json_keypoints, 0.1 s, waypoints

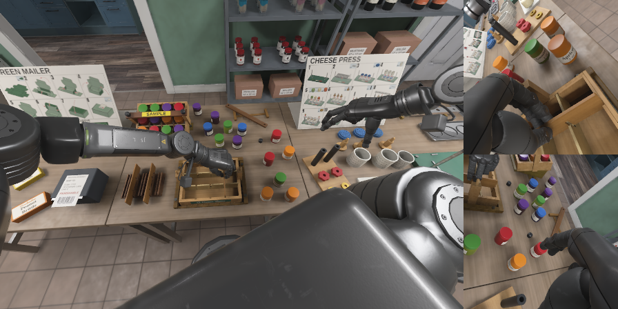R 197 -475 1073, 0 0 -100, 89 45 0, 96, tips 15 -12 123, 23 106 124, 6 106 125, -10 40 67, -21 39 60. L 328 -143 890, 2 -10 -100, 37 92 -8, 0, tips 15 -40 124, 23 -54 126, 7 -54 125, -10 -43 56, -22 -42 51. Base. Head -27 56. Camera 53 -36 1459, 50 -25 -83, -45 -89 0
{"right": {"points": [197.9, -475.3, 1192.5, 145.7, -501.1, 1072.6, 249.2, -448.8, 1072.4], "thumb": [15.0, -12.3, 123.0], "index": [23.2, 105.6, 124.3], "middle": [5.9, 106.3, 125.3], "ring": [-9.6, 39.9, 66.6], "little": [-21.5, 39.3, 59.6]}, "left": {"points": [326.6, -131.6, 1009.4, 332.2, -133.8, 889.1, 324.7, -152.3, 890.8], "thumb": [14.8, -40.0, 124.3], "index": [23.4, -53.6, 125.6], "middle": [6.7, -54.2, 125.1], "ring": [-10.1, -43.4, 55.5], "little": [-22.1, -41.9, 50.9]}, "base": [0.0, 0.0, 0.000], "head": [-0.472, 0.977]}

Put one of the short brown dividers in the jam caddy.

{"right": {"points": [198.0, -475.6, 1192.0, 145.8, -501.4, 1072.1, 249.4, -449.1, 1071.9], "thumb": [14.9, -12.0, 123.1], "index": [23.3, 105.6, 124.3], "ring": [-9.6, 40.0, 66.6], "little": [-21.3, 39.4, 59.5]}, "left": {"points": [332.5, -134.4, 988.7, 334.2, -134.0, 868.3, 326.5, -153.2, 869.9], "thumb": [17.0, -55.1, 118.0], "index": [21.7, -45.9, 122.6], "middle": [5.7, -47.8, 121.7], "ring": [-10.5, -42.9, 55.6], "little": [-21.5, -41.5, 50.9]}, "base": [-1.0, 0.0, 0.000], "head": [-0.464, 0.965]}
